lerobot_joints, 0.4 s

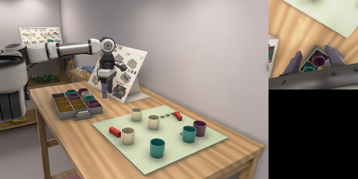R joints -82 97 83 102 82 96 27, 672 255 104, 0 1 -100, -74 -67 -1, 62. Torso joints 579. Base. Camera 218 -647 467, 53 79 -32, 84 -55 3
{"j1.pos": -81.8, "j2.pos": 96.8, "j3.pos": 82.6, "j4.pos": 102.0, "j5.pos": 82.3, "j6.pos": 95.9, "j7.pos": 26.9, "grip.pos": 57, "t1.pos": 578.6, "forward.pos": 0.0, "left.pos": 0.0, "turn_left.pos": 0.0}

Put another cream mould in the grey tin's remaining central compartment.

{"j1.pos": -69.8, "j2.pos": 97.8, "j3.pos": 83.8, "j4.pos": 100.3, "j5.pos": 81.1, "j6.pos": 94.8, "j7.pos": 14.6, "grip.pos": 57, "t1.pos": 578.5, "forward.pos": 0.0, "left.pos": 0.0, "turn_left.pos": 0.0}
